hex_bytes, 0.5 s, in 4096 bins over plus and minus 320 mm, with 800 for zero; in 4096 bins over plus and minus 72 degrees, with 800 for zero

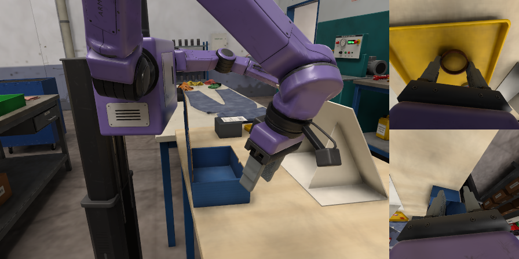R 111 239 422, -24 93 30, -78 0 -62, 44. L 430 393 1150, -5 100 0, 5 0 -100, 62. Base. Camera 413, -1 31 95, 100 4 0

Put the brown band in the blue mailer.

80080080080080080089066291560A8017E47F35D9800800800
